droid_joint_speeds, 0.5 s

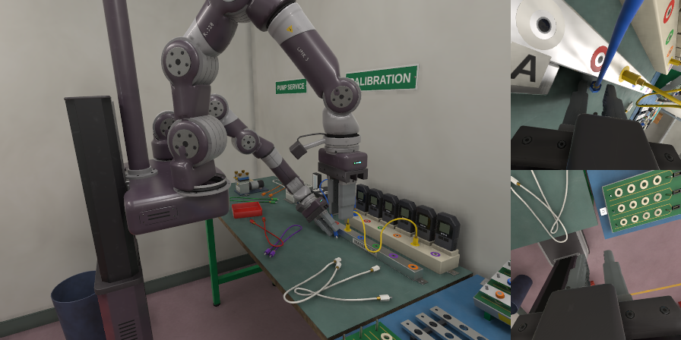R joints 43 0 32 111 0 36 -37, 286 -396 298, 1 -1 -100, -11 -99 1, 23. L joints -8 71 56 16 -98 -38 143, 574 -25 25, 32 -67 -67, 27 -62 74, 24. Torso joints 818. Base. Camera -96 -831 533, 40 88 -25, 90 -42 -5

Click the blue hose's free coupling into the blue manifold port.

[0.00, -0.01, 0.00, 0.00, 0.00, 0.00, 0.00, 0.76, 0.00, -0.01, 0.01, -0.01, 0.01, 0.00, -0.01, 0.99, 0.000, 0.000, 0.000, 0.000]
